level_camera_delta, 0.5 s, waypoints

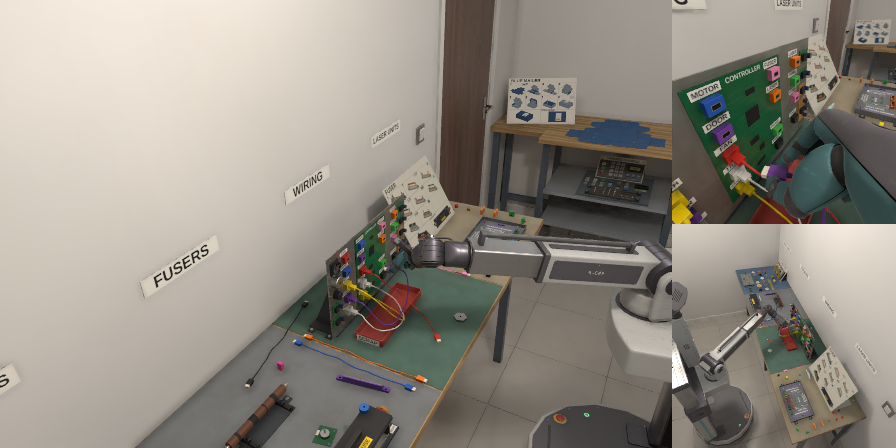R 118 899 1361, -60 77 21, 32 -1 95, 0, tips 18 35 122, 16 62 122, 7 33 70, -8 29 64, -17 31 56. Base. Camera 1964, -3 47 88, 100 6 0

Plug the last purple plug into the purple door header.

R489487519500527501500t500506498i501494499m500500502r499501500l501500502 B500500500
